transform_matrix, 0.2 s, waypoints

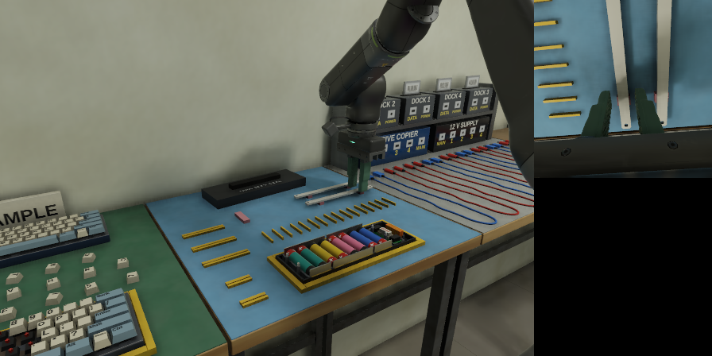R 616 -175 25, 0 0 -100, 100 -1 0, 26. Base. Camera 17 410 337, 82 -46 -34, -50 -87 -2
matrix: 0.011 1.000 -0.002 0.616 1.000 -0.011 0.000 -0.175 0.000 -0.002 -1.000 0.025; gripper: 0.026
base: 0.000 0.000 0.000

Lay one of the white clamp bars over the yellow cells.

matrix: 0.010 1.000 -0.002 0.616 1.000 -0.010 0.000 -0.175 0.000 -0.002 -1.000 0.021
